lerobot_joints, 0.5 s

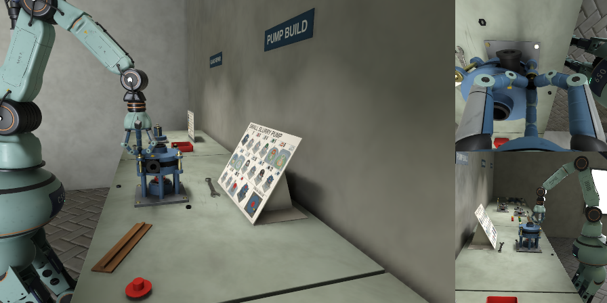R joints 14 11 121 2 42 -168, 384 -97 1031, 1 0 -100, -88 47 -1, 12, tips 0 -14 131, 13 6 131, -11 7 131. Torso joints 312. Base. Camera 412 -1108 1258, 27 94 -22, 96 -27 1
{"j1.pos": 14.4, "j2.pos": 11.4, "j3.pos": 120.7, "j4.pos": 2.4, "j5.pos": 42.5, "j6.pos": -168.0, "grip.pos": 8, "thumb_x.pos": 0.0, "thumb_y.pos": -14.4, "thumb_z.pos": 131.1, "index_x.pos": 13.3, "index_y.pos": 5.8, "index_z.pos": 131.4, "middle_x.pos": -11.2, "middle_y.pos": 6.7, "middle_z.pos": 131.2, "t1.pos": 312.0, "forward.pos": 0.0, "left.pos": 0.0, "turn_left.pos": 0.0}

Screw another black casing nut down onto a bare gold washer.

{"j1.pos": 14.4, "j2.pos": 11.3, "j3.pos": 121.2, "j4.pos": 2.5, "j5.pos": 42.1, "j6.pos": -168.1, "grip.pos": 0, "thumb_x.pos": 0.0, "thumb_y.pos": -8.7, "thumb_z.pos": 128.3, "index_x.pos": 5.0, "index_y.pos": 1.0, "index_z.pos": 126.5, "middle_x.pos": -3.0, "middle_y.pos": 1.7, "middle_z.pos": 125.5, "t1.pos": 312.0, "forward.pos": 0.1, "left.pos": 0.2, "turn_left.pos": 0.0}
